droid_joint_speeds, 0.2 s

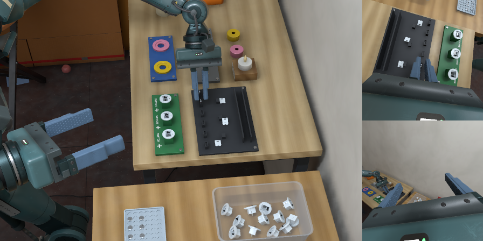R joints 55 74 -11 140 -104 50 15, 401 -185 1280, 81 58 -7, 56 -74 37, 110. L joints 77 61 -96 75 -55 61 -80, 515 315 848, 10 -57 -82, -99 -17 0, 12. Torso joints 375. Base. Camera 592 -748 1946, -8 66 -75, 100 9 -3

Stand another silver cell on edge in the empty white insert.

[0.00, 0.00, 0.00, 0.00, 0.00, 0.00, 0.00, 0.00, -0.07, -0.02, 0.00, -0.05, 0.01, -0.04, -0.06, 0.89, 0.000, 0.000, 0.000, 0.00]
